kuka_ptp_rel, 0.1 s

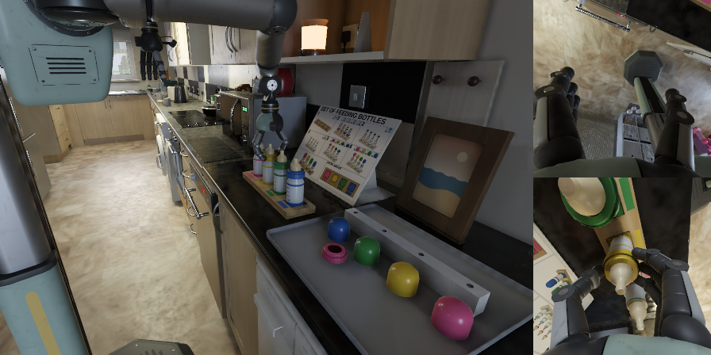R joints 91 13 -110 74 -71 6 1, 587 -73 1046, 0 0 -100, -87 49 0, 48, tips 0 -34 145, 23 22 146, 0 31 146, -23 23 146. L joints 158 61 -135 136 -83 32 -116, 364 320 1300, 0 1 -100, 0 -100 -1, 126, tips 0 76 145, 23 -74 147, 0 -74 147, -23 -74 147. Torso joints 934. Base. Camera -18 -794 1331, 59 72 -37, 77 -63 0

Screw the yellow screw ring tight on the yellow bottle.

R: PTP_REL {A1 -1.53, A2 -0.23, A3 0.13, A4 -1.11, A5 0.44, A6 -0.96, A7 10.34}
R: GRIP(33.4)
L: PTP_REL {A1 -1.25, A2 0.45, A3 -0.57, A4 0.67, A5 0.96, A6 -1.79, A7 0.65}
SET_torso({t1 11.1})
